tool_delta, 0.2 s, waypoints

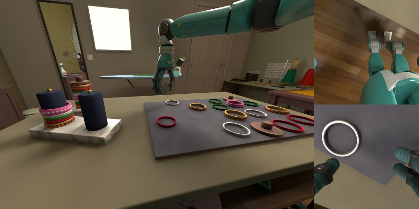R 36 101 485, -2 100 0, -66 -1 -75, 70, tips 0 -44 146, 12 43 147, -12 43 147. L -274 -113 -8, 0 100 0, 83 0 56, 126, tips 0 75 145, 12 -74 147, -12 -74 147. Base. Head -34 20. Camera 191, 0 34 94, 100 0 0

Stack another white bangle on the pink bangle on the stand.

R511466518500500500501t500500500i500500500m500500500 L500500500 B500500500 E501500
